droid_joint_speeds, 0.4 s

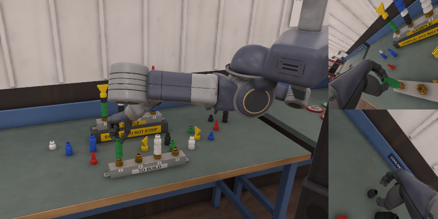R joints 68 49 -82 79 24 -53 29, 568 -412 918, 5 -12 -99, 96 -25 8, 38, tips 15 20 124, 24 73 125, 7 74 125, -10 40 66, -21 39 60. L joints 48 95 -116 100 41 -55 82, 552 255 1006, 7 15 -99, -99 -12 -9, 12, tips 15 -34 124, 23 -61 125, 7 -62 125, -10 -43 56, -22 -41 51. Torso joints 685. Base. Camera -221 866 1555, 61 -68 -40, -74 -67 2

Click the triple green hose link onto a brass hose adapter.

[0.00, 0.00, 0.00, -0.01, 0.00, 0.01, 0.00, 0.61, 0.000, 0.000, 0.000, 0.000, 0.000, 0.000, 0.000, 0.000, 0.000, 0.000, 0.000, 0.000, 0.000, 0.000, 0.000, -0.03, -0.07, -0.07, -0.04, -0.10, 0.02, 0.08, 1.00, 0.000, 0.000, 0.000, 0.000, 0.000, 0.000, -0.001, 0.002, -0.002, 0.000, 0.000, 0.000, 0.000, 0.000, 0.000, 0.002, 0.000, 0.000, 0.000]
